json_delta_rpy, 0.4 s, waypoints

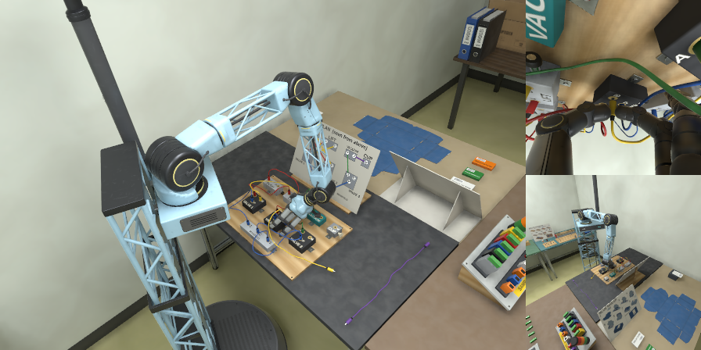R 449 214 69, -52 44 -73, -64 -76 0, 5, tips 0 -16 158, 30 94 177, 0 12 161, -30 94 177. Camera 100 -960 1393, 17 74 -66, 94 -32 -11

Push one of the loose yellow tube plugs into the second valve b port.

{"arm": {"position": {"x": 0.2, "y": 0.2, "z": -7.3}, "rotation": {"roll": -0.1, "pitch": -0.1, "yaw": 0.0}, "grip": 0.00, "thumb": {"thumb_x": 0.0, "thumb_y": 14.0, "thumb_z": -8.0}, "index": {"index_x": 0.0, "index_y": -0.1, "index_z": 0.2}, "middle": {"middle_x": 0.0, "middle_y": -22.0, "middle_z": -14.0}, "ring": {"ring_x": 0.0, "ring_y": 0.2, "ring_z": -0.1}}}
